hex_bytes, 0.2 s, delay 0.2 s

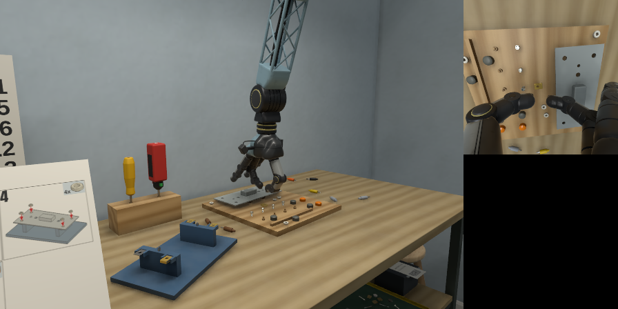R 95 281 1006, -4 100 6, -58 -7 81, 19, tips 0 -23 158, 30 120 162, 0 20 160, -30 125 157. Camera 349, 0 17 99, 100 2 0

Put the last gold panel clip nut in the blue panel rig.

80380D82681B825467E09800800800800800800800800800800800800
